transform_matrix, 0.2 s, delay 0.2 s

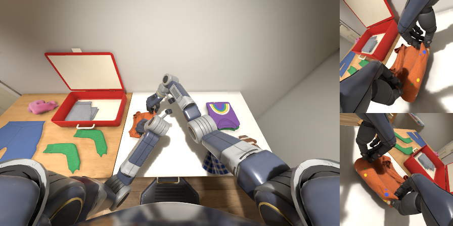R 540 100 833, 0 0 -100, -32 95 0, 0, tips 15 42 124, 16 59 126, 3 54 125, -13 50 122, -28 53 110. L 402 126 833, 0 0 -100, -61 -79 0, 0, tips 16 -36 124, 22 -50 126, 2 -46 125, -12 -47 122, -28 -49 109. Base. Head 0 54. Camera 106 1 1430, 58 0 -81, 0 -100 0
right matrix: -0.949 -0.316 -0.002 0.540 -0.316 0.949 -0.003 0.100 0.003 -0.002 -1.000 0.833; gripper: 0.000; thumb: 0.015 0.042 0.124; index: 0.016 0.059 0.126; middle: 0.003 0.054 0.125; ring: -0.013 0.050 0.122; little: -0.028 0.053 0.110
left matrix: 0.791 -0.612 -0.001 0.402 -0.612 -0.791 0.000 0.126 -0.001 0.001 -1.000 0.833; gripper: 0.000; thumb: 0.016 -0.036 0.124; index: 0.022 -0.050 0.126; middle: 0.002 -0.046 0.125; ring: -0.012 -0.047 0.122; little: -0.028 -0.049 0.109
base: 0.000 0.000 0.000
head: 0.001 0.950

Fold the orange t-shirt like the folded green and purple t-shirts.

right matrix: -0.952 -0.307 0.005 0.541 -0.307 0.951 0.023 0.109 -0.012 0.020 -1.000 0.851; thumb: 0.021 0.076 0.104; index: 0.020 0.036 0.116; middle: 0.005 0.045 0.120
left matrix: 0.786 -0.619 0.006 0.402 -0.619 -0.785 0.026 0.133 -0.011 -0.024 -1.000 0.851; thumb: 0.020 -0.073 0.105; index: 0.018 -0.027 0.114; middle: 0.005 -0.037 0.120
head: 0.003 0.950
